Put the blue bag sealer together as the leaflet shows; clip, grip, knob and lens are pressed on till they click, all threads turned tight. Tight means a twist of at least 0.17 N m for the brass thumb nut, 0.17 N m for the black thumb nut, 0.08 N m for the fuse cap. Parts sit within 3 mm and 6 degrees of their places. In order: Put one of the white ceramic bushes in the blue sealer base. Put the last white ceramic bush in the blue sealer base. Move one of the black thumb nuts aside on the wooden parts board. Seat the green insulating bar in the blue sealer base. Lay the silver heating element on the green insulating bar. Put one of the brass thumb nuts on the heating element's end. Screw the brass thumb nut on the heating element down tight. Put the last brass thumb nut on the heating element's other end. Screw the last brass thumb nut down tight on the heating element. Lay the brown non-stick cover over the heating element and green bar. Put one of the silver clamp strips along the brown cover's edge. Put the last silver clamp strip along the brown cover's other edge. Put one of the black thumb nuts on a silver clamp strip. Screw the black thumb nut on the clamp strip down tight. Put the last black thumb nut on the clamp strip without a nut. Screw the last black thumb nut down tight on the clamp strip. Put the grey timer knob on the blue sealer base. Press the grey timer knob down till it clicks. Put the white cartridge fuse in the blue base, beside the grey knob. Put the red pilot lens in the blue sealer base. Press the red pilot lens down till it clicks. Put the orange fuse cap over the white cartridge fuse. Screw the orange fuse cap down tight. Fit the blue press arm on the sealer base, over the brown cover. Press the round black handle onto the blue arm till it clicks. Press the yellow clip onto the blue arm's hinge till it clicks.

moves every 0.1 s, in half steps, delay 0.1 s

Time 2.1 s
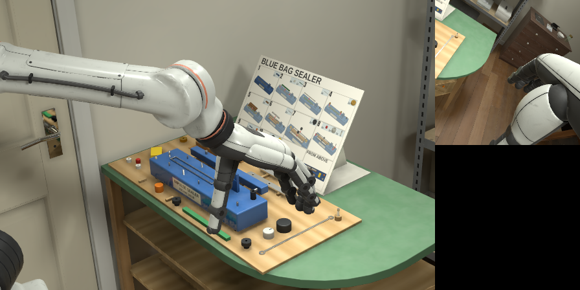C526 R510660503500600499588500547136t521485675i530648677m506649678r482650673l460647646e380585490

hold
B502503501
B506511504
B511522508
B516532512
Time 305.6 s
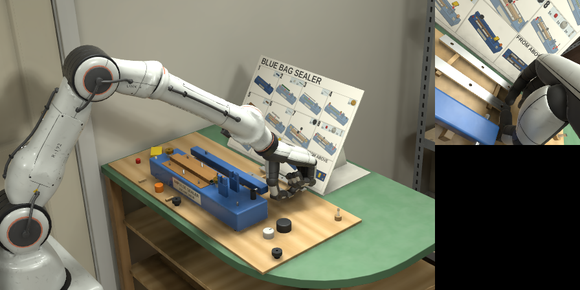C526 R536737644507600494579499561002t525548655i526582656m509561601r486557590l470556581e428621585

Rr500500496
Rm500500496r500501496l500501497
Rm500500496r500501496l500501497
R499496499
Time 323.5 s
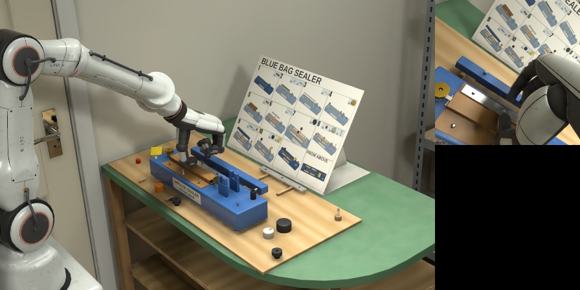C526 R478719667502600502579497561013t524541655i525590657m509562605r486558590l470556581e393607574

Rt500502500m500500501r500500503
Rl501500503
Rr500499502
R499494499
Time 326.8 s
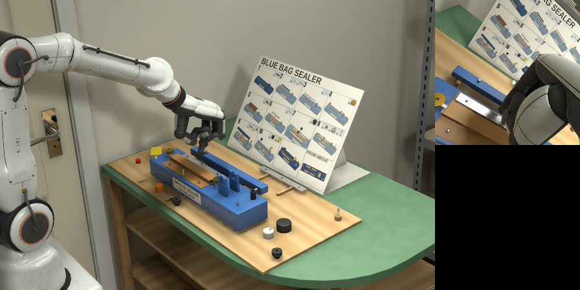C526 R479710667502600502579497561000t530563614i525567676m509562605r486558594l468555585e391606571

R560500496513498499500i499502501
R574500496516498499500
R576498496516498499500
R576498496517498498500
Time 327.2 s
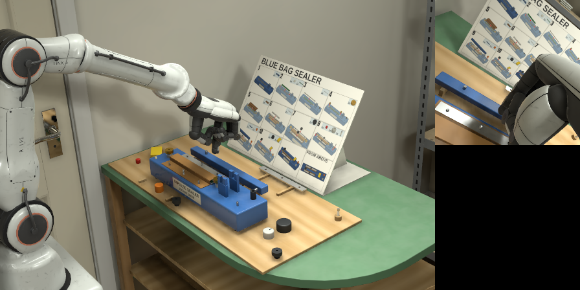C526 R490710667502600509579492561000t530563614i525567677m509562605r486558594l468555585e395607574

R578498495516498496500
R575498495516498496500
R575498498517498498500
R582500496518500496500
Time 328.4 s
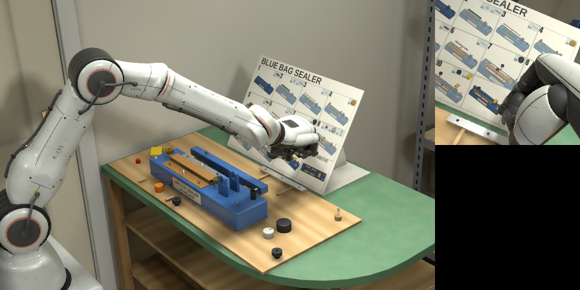C526 R538721668504591541576471559000t530563614i525567676m509562605r486558594l468555585e432623584

R497506500
hold
hold
hold
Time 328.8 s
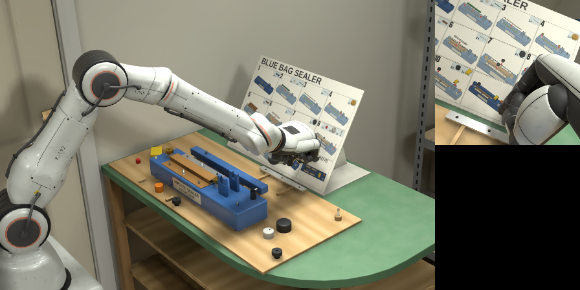C526 R539724668504591541576470558000t530563614i525567676m509562605r486558594l468555585e433624584

hold
R497498500
hold
R497498500
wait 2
R496512501
R496528504
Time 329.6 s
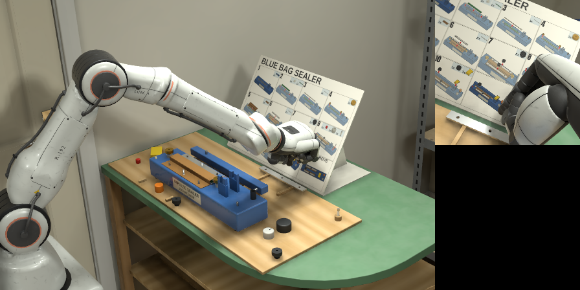C526 R538724668504591541576470558000t530563614i525567676m509562605r486558594l468555585e433624584

R494536506
R494534503
R496526501
R497520500
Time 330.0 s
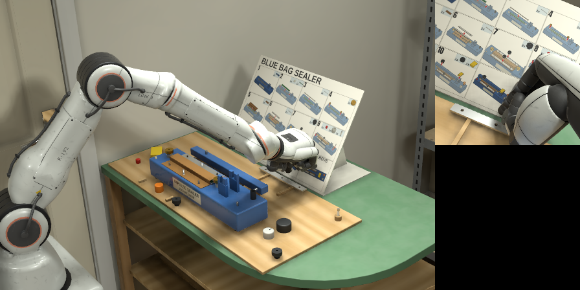C526 R537731669504591541576470558000t530563614i525567676m509562605r486558594l468555585e435626586

R497514500
R497508500
hold
hold
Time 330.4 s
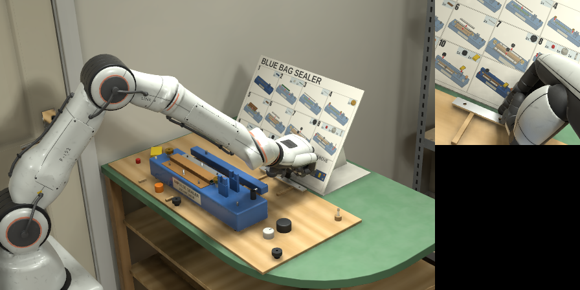C526 R537735669504591541576470558000t530563614i525567676m509562605r486558594l468555585e436627586

R499498499
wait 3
R494498497
R492498494
R490498493
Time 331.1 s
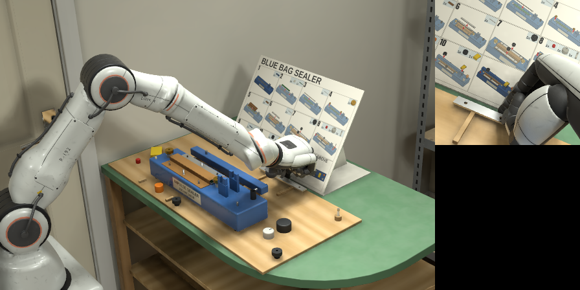C526 R536735669504591541576470558000t530563614i525567676m509562605r486558594l468555585e436627586

R490498493
R490498493
R490498493
R493498493
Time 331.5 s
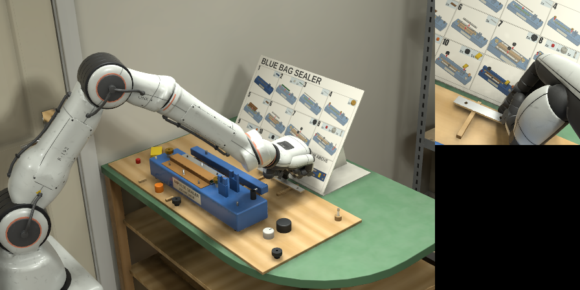C526 R534735668504591541576470558000t530563614i525567676m509562605r486558594l468555585e435625585

R497496497
R501490499
R503476497
R504462493
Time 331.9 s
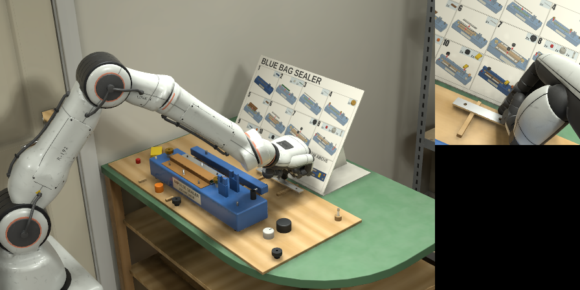C526 R535734667504591541576470558000t530563614i525567676m509562605r486558594l468555585e434625585

R504452493
R503452492
R503468494
R500488497
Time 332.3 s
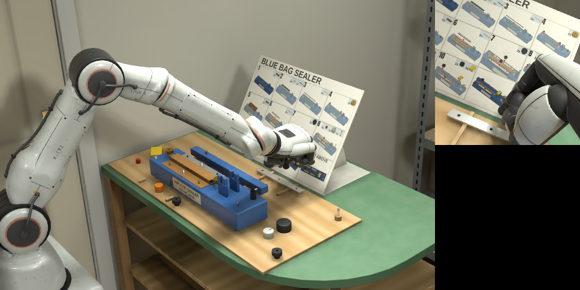C526 R536724666505591541576470558000t530563614i525567676m509562605r486558594l468555585e431622583

hold
hold
R497488500
R497478500
R499464499
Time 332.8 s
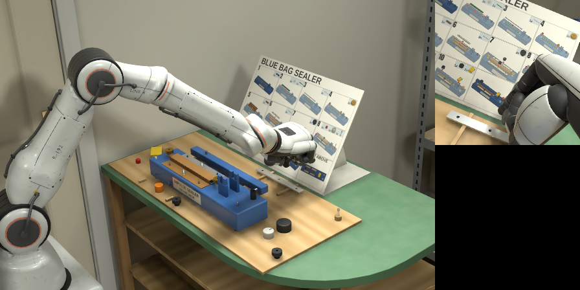C526 R536723666504591541576470558000t530563614i525567676m509562605r486558594l468555585e430621583

R499460499
R499472499
hold
R499498499
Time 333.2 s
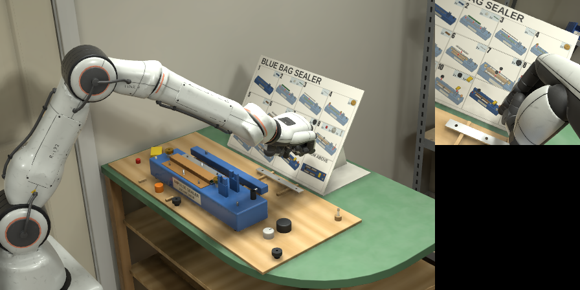C526 R536717666504591541576470558000t530563614i525567676m509562605r486558594l468555585e428620582

hold
hold
Rt500500511i498513504
Rt497489541i496539507
Rt494456560i495559504
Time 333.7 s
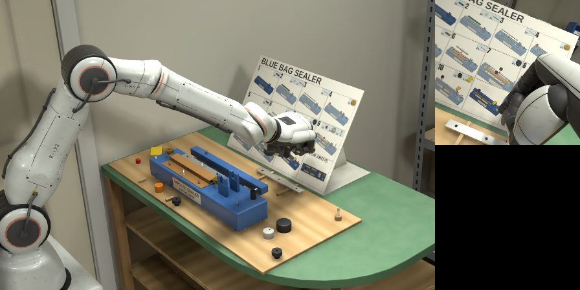C526 R536717666504591541576470558000t529563621i523574679m509562605r486558594l468555585e428620582

Rt493431547i499565496l501500500
Rt495436518i501543493
Rt498465500l501500500
Rt499486497
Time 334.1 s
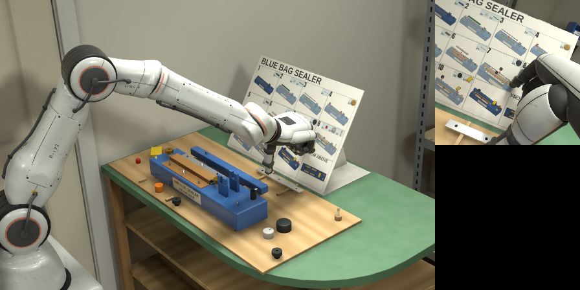C526 R536717666504591541576470558088t522493677i521643678m509562606r486558594l469555585e428620582

hold
Ri500506498
hold
Rt500510501i500497500
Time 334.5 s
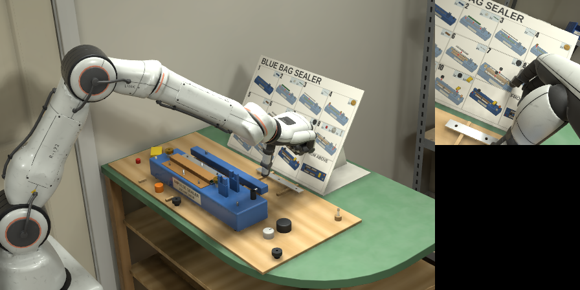C526 R536717666504591541576470558097t521485675i522644678m509562606r486558594l469555585e428620582

R499496499t500516502i500490501
R499494499t500516501i500491500
R499490499t500513500i500494498
Rt500511500i500493499
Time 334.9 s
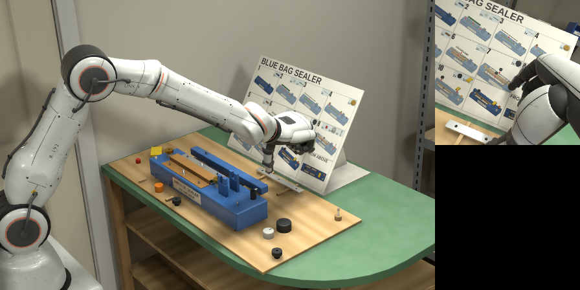C526 R536716666504591541576470558075t521502677i522633679m509562606r486558594l469555585e428620582

R497494500t500512500i500489500
R497498500497500500500t500512500i500487500
R497498500496500501500t501510499i500488500
R496498501493500501500t500508495i499488494
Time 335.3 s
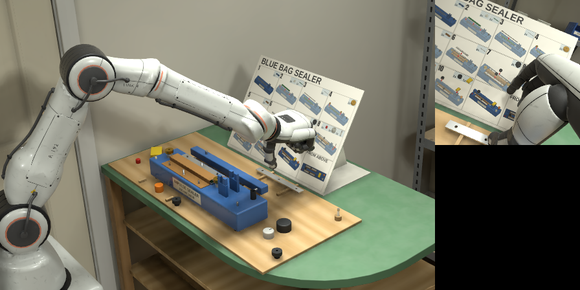C526 R536715666504592540576471558053t521516677i522619678m509562606r486558594l469555585e427619582

R494498500492500500500t500509488i500488486
R493496501489502500500t501509484i502488480
R492498500486502502500t500503491i502490485
R490498501483502502500t501504490i502490493
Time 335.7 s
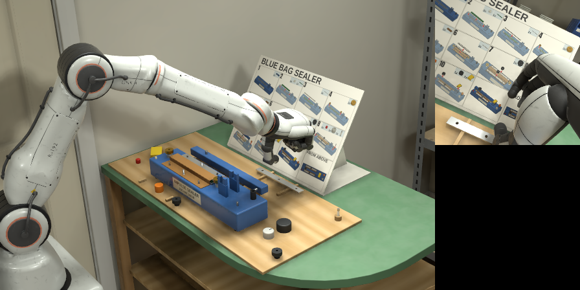C526 R535715666504595532577477560031t522529661i523600658m509562606r486558594l469555585e426619583

R490502501480502500500t501509494i501490499
R490504504479502501500t502512495i501495500
R490510504477502502500t501509498i500496500
R489516503479502501500t501505499
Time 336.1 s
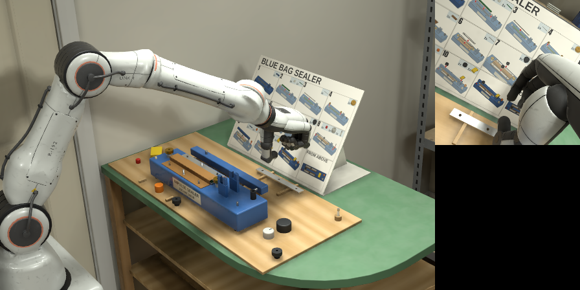C526 R533717666503598520578485561017t524539655i524592657m509562605r486558594l469555585e424619584

R490518501482502501500t499495499
R492522500484502501500t500496499i501496498m500500498r500500498l501501498
R494526500486502502500t500502500i500499500m500500501r500499500l501500500
R494528500487500501500t500503500i500499499m499500500l501500500
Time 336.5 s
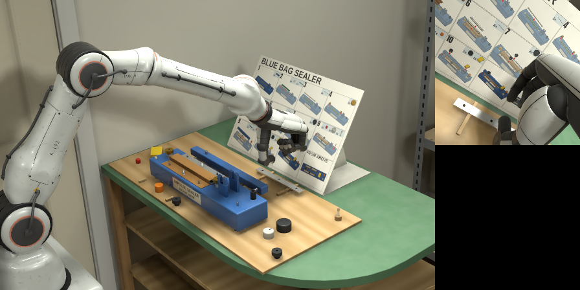C526 R531721666502600507578494562017t524537654i525589656m509562604r486558593l470556584e425620588

R494526500492500500500t501503501i500501501m500500501r500500501
R494524500494500500500t501502500i500501500
R497520500
R499514499t500502500
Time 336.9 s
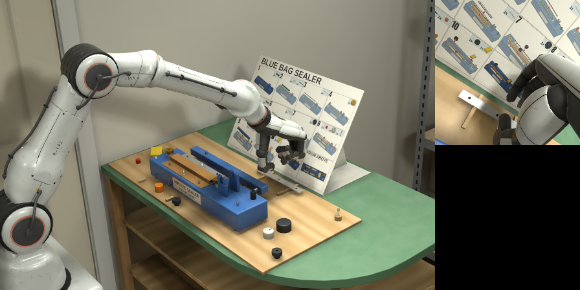C526 R530727666501600501579498562013t525542655i525590657m509562605r486557594l470555584e426622590

R499512499
R499508499
R499506499
hold
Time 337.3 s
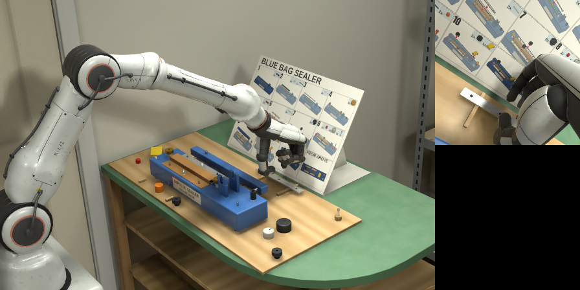C526 R530730666501600501579498562012t525543655i525591656m509562605r486557594l470555584e427622591

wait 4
R500500497
hold
hold
hold
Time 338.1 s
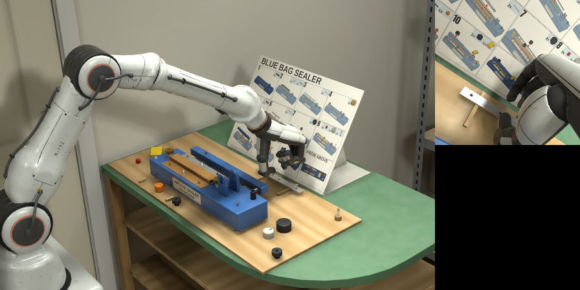C526 R531730666501600501579498562012t525543655i525591656m509562605r486557594l470555584e428623591

R499512499
R500524497500502500500
R499526499
R499516499
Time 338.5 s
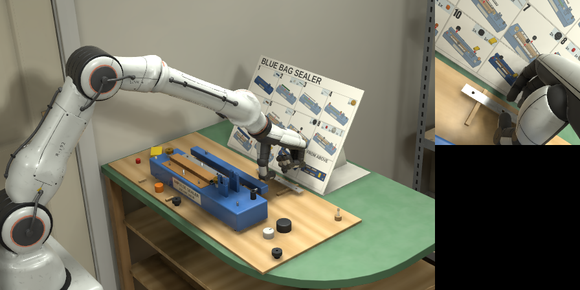C526 R531734666501600501579499561012t525543655i525591656m509562605r486557594l470555584e429623592

R499510499
R500508497
hold
R499500499
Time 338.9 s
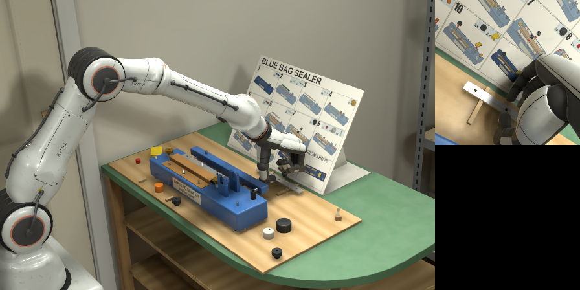C526 R531737666501600501579498561012t525543655i525591656m509562605r486557594l470555584e429624592

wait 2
Rt500502500i500497500
Rt500504500i500495500
Rt500504500
Rt500503500i501495500
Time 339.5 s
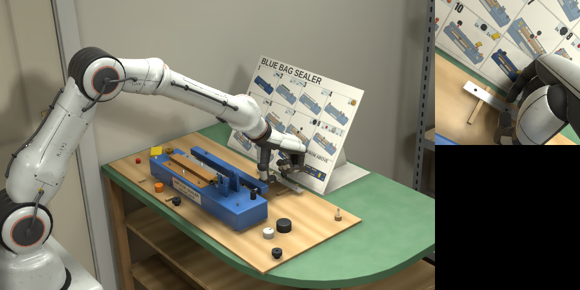C526 R531737666501600501579498561008t525546655i525587657m509562605r486557594l470555584e429624592

Rt500503500i501495500
Ri501495500
Rt500503500i500495500
Rt500504500i500495500
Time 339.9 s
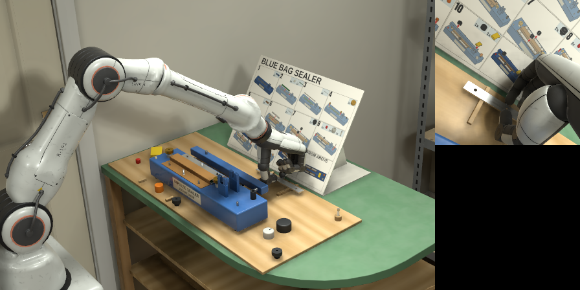C526 R531737666501600501579498561002t525549655i526582657m509562605r486557594l470555584e429624592

Rt500501499i500498499r500500499
Rt501503497i501496497m500500496r500500496l500501497
Rl501500496
Rt500505498i501495498m500500495r500500496l501501496
Rm500500495r500500496l501501496
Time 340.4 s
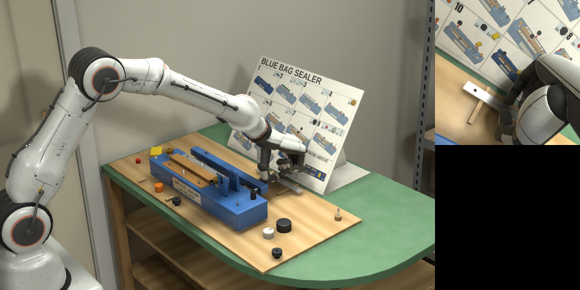C526 R531737666501600501579498561002t525548655i526581657m509562602r486557591l470556582e430624592

hold
Rm500500496r500501496l500501497
R499496499m500500496r500501496l500501497
R499490499
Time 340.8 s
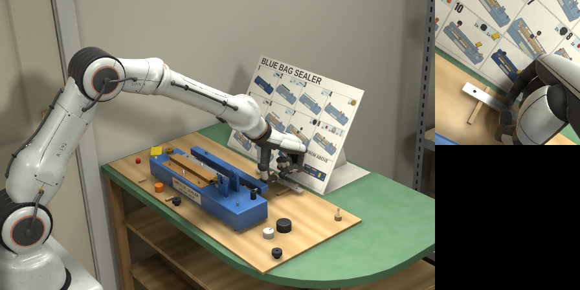C526 R531737666501600501579498561002t524548655i526581657m509562596r486558586l470557577e429624592

R499480499m500501497r500501497l500501498
R496462498500504500500
R492446497500510500500m500501498r499502498
R483434497500520500500
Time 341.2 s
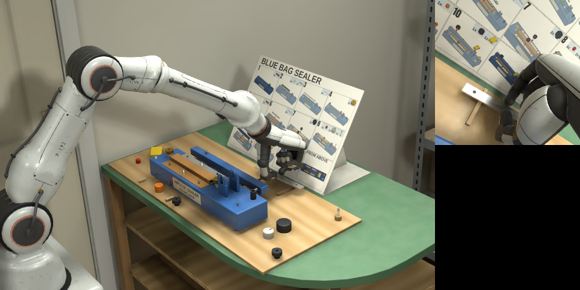C526 R530733666501600501580498560003t524548655i526581657m509563592r486558582l469558575e428623592

R476432495499528501500
R472436496497534500500
R472450496497538500500
R470470495499538499500
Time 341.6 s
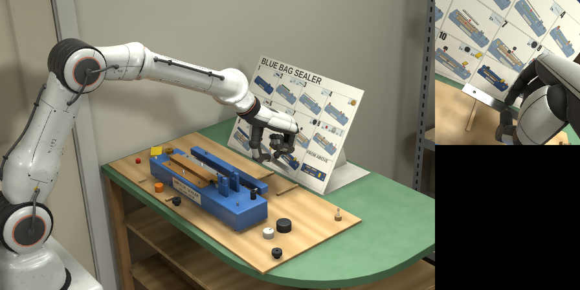C526 R525718666502600501591498541003t524548655i526581657m509563591r485560582l469559574e417617589

R470484495499538499500
R470494495499540501500
R470498495499540501500
R470500495497538500500
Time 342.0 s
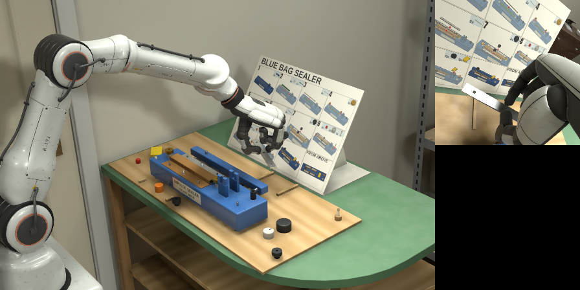C526 R520715665502600501599498516003t524548655i526581657m509563591r485560582l469559574e414615590

R469500496497538500500
R469500496499538501500
R469500496499540501500
R470502495497540503500
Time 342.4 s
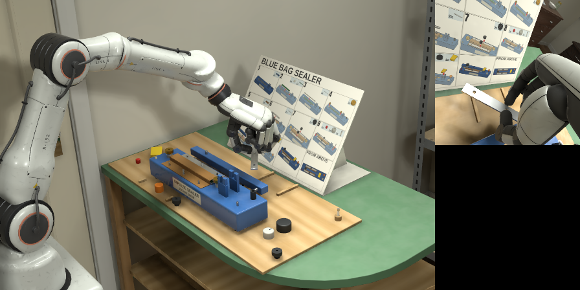C526 R514714664502600501599498487003t524548655i526581657m509563591r485560582l469559574e411615593

R469502494497538503500
R469500494499538501500
R469500494499540501500
R469502496499540501500
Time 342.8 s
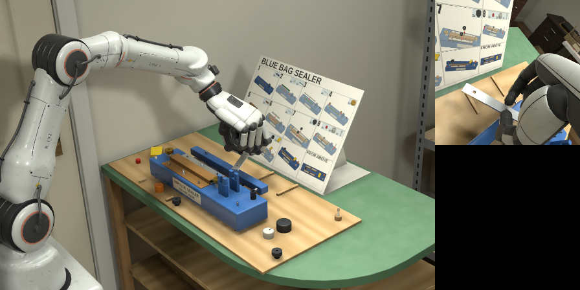C526 R508714663502600500591498458003t524548655i526581657m509563591r485560582l469559574e411617597

R469502496497538503500
R468502495497538503500
R470502495499538501500
R470502495500540503500
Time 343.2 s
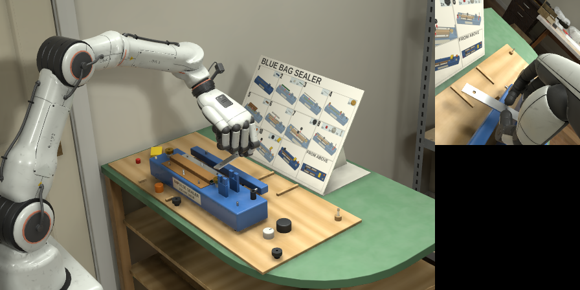C526 R501714662502600499575498434003t524548655i526581657m509563591r485560582l469559574e412620602

R469502494500540503500
R469502494499538501500
R470500495499538501500
R470500495500540503500
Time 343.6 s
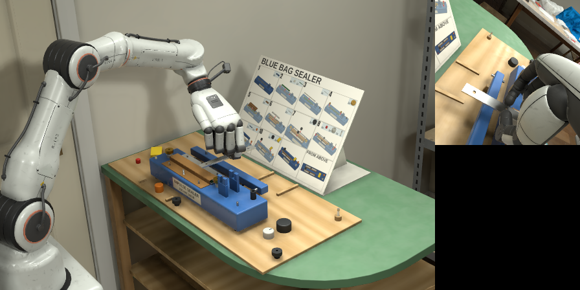C526 R494714661502600498549497413003t524548655i526581657m509563591r485560582l469559574e415624608

R469502494500540503500
R469502494500538503500
R469502494500538503500
R472500494500540503500
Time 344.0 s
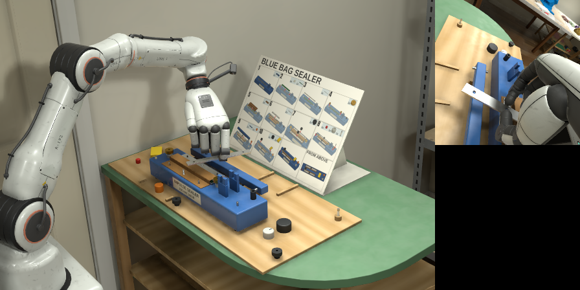C526 R488714660502600498522498402003t524548655i526581657m509563591r485560582l469559574e417627611

R472500494500540503500
R469502494500540503500t502505498i501495497
R469502494500540503500
R470502492500538503500
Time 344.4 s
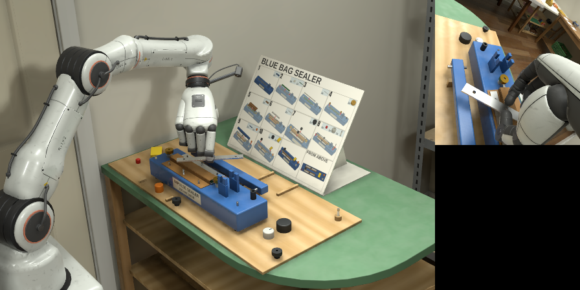C526 R482714659501600498491498400003t525548655i526581657m509563591r485560582l469559574e419630613

R470500492500538503500
R469500494500538503500
R470500495501540501500
R472500494501540501500
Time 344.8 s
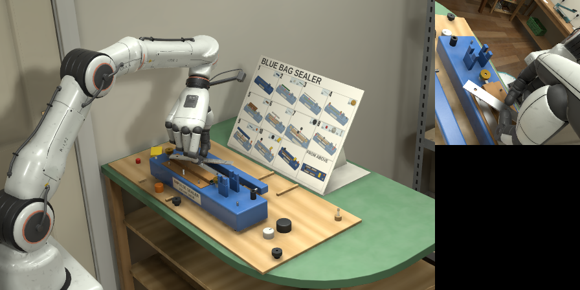C526 R476714658500600497463497407003t525548655i526581657m509563591r485560582l469559574e421631612

R470498492501538501500
R470498492500538503500
R470498492500538503500
R475500494501536501500
